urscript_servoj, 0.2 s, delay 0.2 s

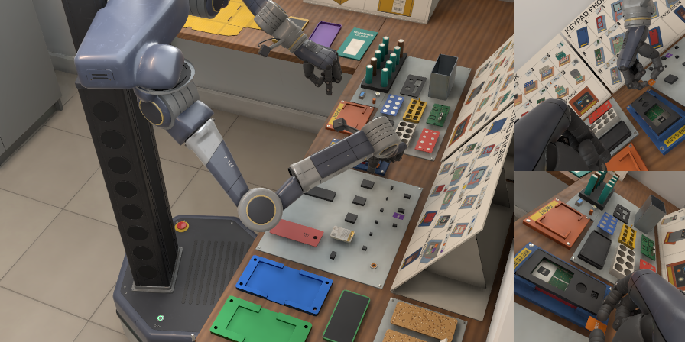R joints 31 54 -60 74 75 -78 -37, 529 -75 792, -13 6 -99, 38 93 1, 3, tips 18 33 106, 18 59 108, 6 45 67, -10 42 59, -22 41 54. L joints 71 70 -103 136 27 -55 51, 409 116 876, 28 -14 -95, -85 42 -32, 0, tips 21 -44 81, 17 -48 125, 6 -44 74, -10 -40 66, -22 -38 59. Torso joints 479. Base. Camera 439 -1351 1992, -11 72 -69, 99 10 -6
servoj([0.5330, 0.9368, -1.0392, 1.2881, 1.3012, -1.3658, -0.6504]) # right
rq_move(246) # right
set_thumb([0.018, 0.033, 0.106]) # right
set_index([0.018, 0.059, 0.108]) # right
set_middle([0.006, 0.045, 0.067]) # right
set_ring([-0.010, 0.042, 0.059]) # right
set_little([-0.022, 0.041, 0.054]) # right
servoj([1.2425, 1.2196, -1.8021, 2.3706, 0.4630, -0.9568, 0.8927]) # left
rq_move(255) # left
set_thumb([0.021, -0.044, 0.081]) # left
set_index([0.017, -0.048, 0.125]) # left
set_middle([0.006, -0.044, 0.074]) # left
set_ring([-0.010, -0.040, 0.066]) # left
set_little([-0.022, -0.038, 0.059]) # left
set_torso([0.479])
set_base([0.000, 0.000, 0.0000])

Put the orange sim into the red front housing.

servoj([0.4645, 0.8864, -1.1125, 1.4279, 1.2105, -1.2959, -0.4502]) # right
rq_move(255) # right
set_thumb([0.018, 0.036, 0.105]) # right
set_index([0.019, 0.055, 0.106]) # right
set_ring([-0.010, 0.042, 0.058]) # right
set_little([-0.021, 0.040, 0.055]) # right
servoj([1.2417, 1.2193, -1.8020, 2.3700, 0.4627, -0.9572, 0.8928]) # left
set_thumb([0.021, -0.045, 0.081]) # left
set_middle([0.006, -0.043, 0.074]) # left
set_ring([-0.010, -0.040, 0.067]) # left
